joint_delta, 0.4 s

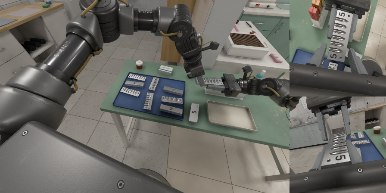R joints 74 28 -85 54 -34 76 -135, 616 -102 162, -26 97 0, 97 26 0, 40. L joints 103 10 -101 82 -49 13 -84, 605 -61 182, 14 -53 -84, -96 -26 0, 52. Torso joints 673. Camera 121 28 563, 58 24 -78, 38 -93 0

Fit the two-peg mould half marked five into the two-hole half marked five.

R500501501502500499500490 L519505509505487514507500
